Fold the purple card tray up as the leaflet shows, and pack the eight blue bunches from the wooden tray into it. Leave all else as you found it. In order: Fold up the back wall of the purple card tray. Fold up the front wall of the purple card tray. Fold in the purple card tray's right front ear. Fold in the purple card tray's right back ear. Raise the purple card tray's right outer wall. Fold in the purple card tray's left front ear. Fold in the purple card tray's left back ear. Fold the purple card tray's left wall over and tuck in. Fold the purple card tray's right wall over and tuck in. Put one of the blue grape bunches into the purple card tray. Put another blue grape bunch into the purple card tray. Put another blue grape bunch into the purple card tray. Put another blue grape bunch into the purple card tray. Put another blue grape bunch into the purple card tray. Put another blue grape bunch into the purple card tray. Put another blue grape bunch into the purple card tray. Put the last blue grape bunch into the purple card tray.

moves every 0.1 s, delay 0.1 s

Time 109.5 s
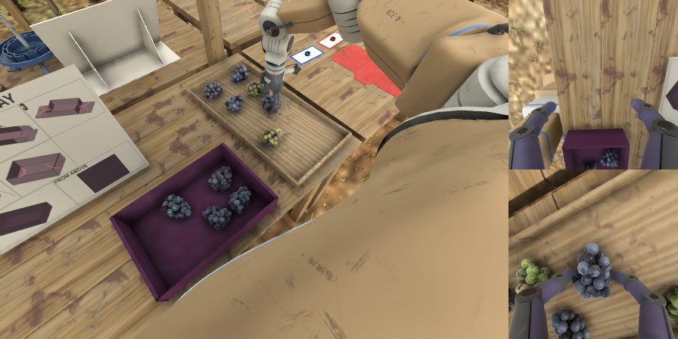C559 R515638398497599510527511404054t500465646i500535646e544541350 L392598235500600500435500576111t500564646i500437647e376509188 E460559

hold
hold
hold
hold
R501498499
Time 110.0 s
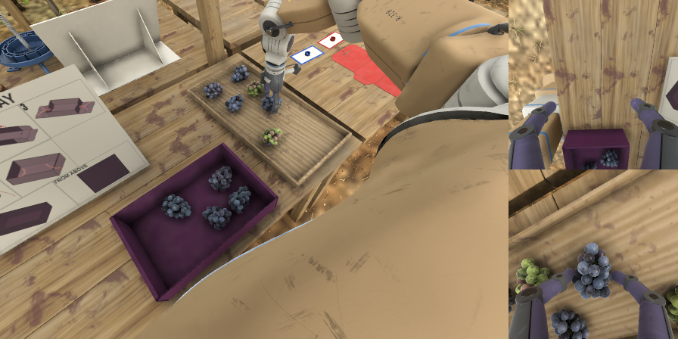C559 R515638398497599510527511404052t500465646i500534646e544541350 L392598235500600500435500576111t500564646i500437647e376509188 E460559

hold
R501498498
hold
R501495498
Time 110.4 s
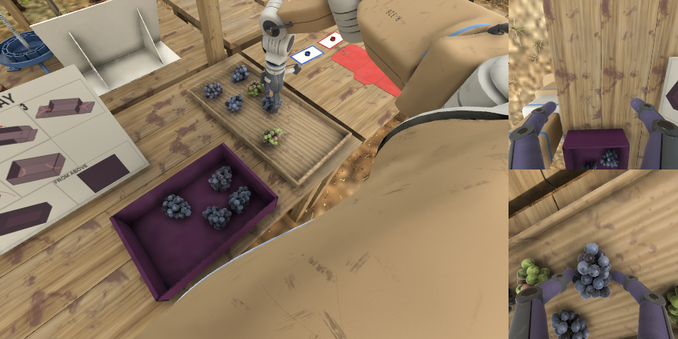C559 R515638398497599510527511404052t500465646i500534646e544541350 L392598235500600500435500576111t500564646i500437647e376509188 E460559

R501480499
R500462497
R497448489
R491446477499500500500
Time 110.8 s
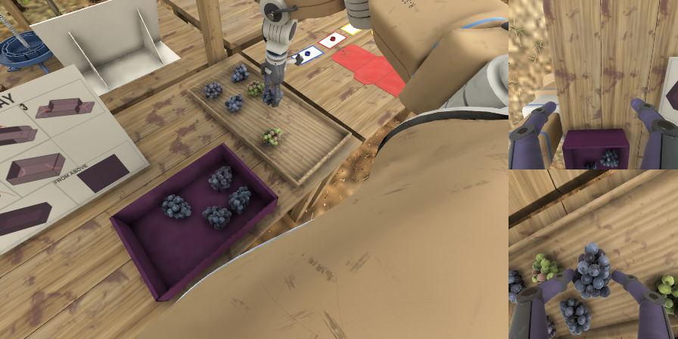C560 R515624396497599511527511404052t500465646i500534646e549532351 L392598235500600500435500576111t500564646i500437647e376509188 E460559

R481464454498501499500
R472484433497502499500e502489499
R467494424497502499500e490493499
R465498421497501499500e476493498
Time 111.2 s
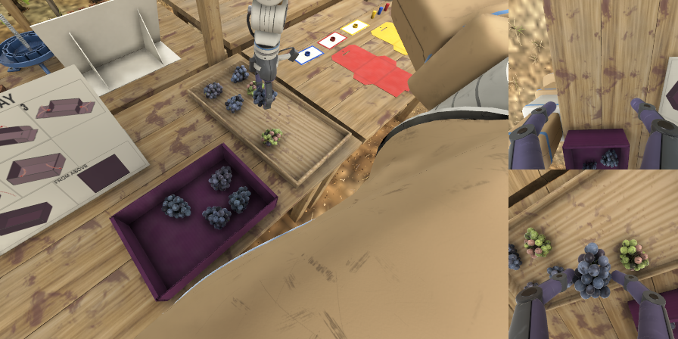C559 R503615372498600509525509404052t500465646i500534646e552525350 L392598235500600500435500576111t500564646i500437647e376509188 E460559

R466499421496502499500e466492496
R466499418496502500500e457494493
R467499419496502500500e450492488
R466499419496502499500e443494483
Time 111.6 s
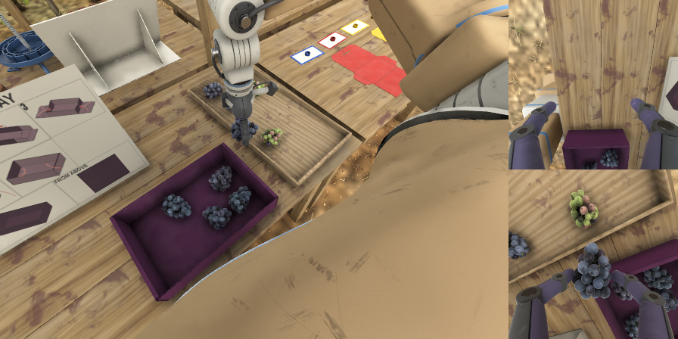C559 R490615343499600506523506403052t500465646i500534646e541522349 L392598235500600500435500576111t500564646i500437647e376509188 E460559

R467500421e440499477
R467500420497501500500
R467499420496502500500e441498461
R468501424496502500500e445498454
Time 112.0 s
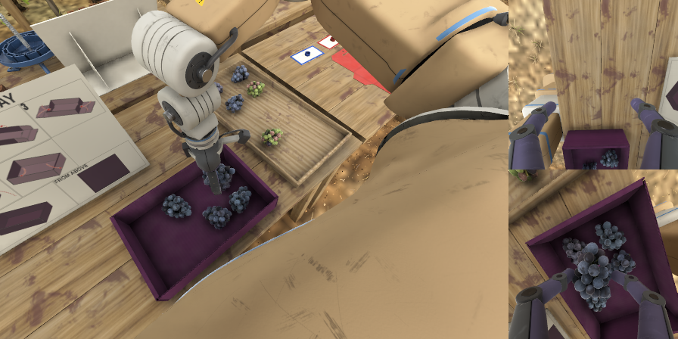C559 R475615309500600502521502402052t500465646i500534646e515521339 L392598235500600500435500576111t500564646i500437647e376509188 E460559

R473513435497501500500
R480527449497501500500
R489540472
R497545490
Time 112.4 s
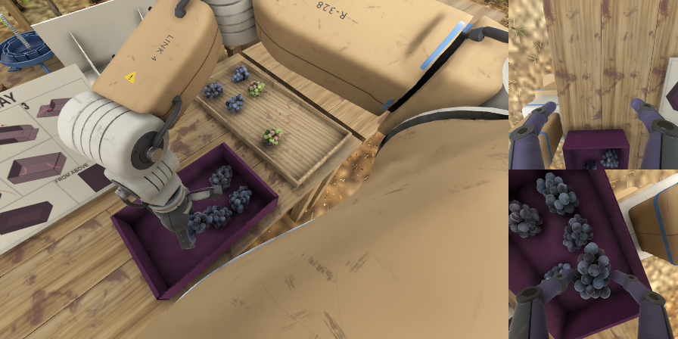C559 R464626284501600499519499402052t500465646i500534646e493529320 L392598236500600500435500576111t500564646i500437647e377509189 E460559

R502538499
R502525501
R501512501t500507499i500490498
hold
